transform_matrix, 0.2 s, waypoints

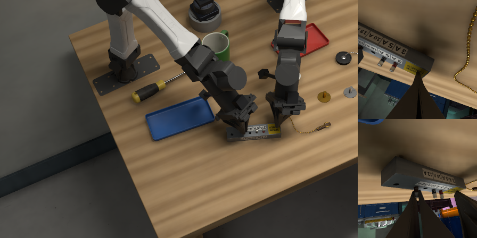R 425 -113 36, 60 27 -75, -41 91 0, 5. L 452 -24 33, 49 -39 -78, 32 91 -25, 0. Camera 1166 -503 1388, -53 16 -83, 45 89 -11
right matrix: -0.685 -0.407 0.604 0.425 -0.303 0.913 0.272 -0.113 -0.663 0.003 -0.749 0.036; gripper: 0.005
left matrix: -0.809 0.322 0.492 0.452 0.126 0.912 -0.389 -0.024 -0.574 -0.253 -0.779 0.033; gripper: 0.000

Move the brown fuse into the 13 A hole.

right matrix: -0.684 -0.407 0.606 0.425 -0.302 0.914 0.272 -0.113 -0.664 0.003 -0.748 0.036; gripper: 0.020
left matrix: -0.809 0.321 0.493 0.452 0.126 0.913 -0.388 -0.024 -0.574 -0.252 -0.779 0.033
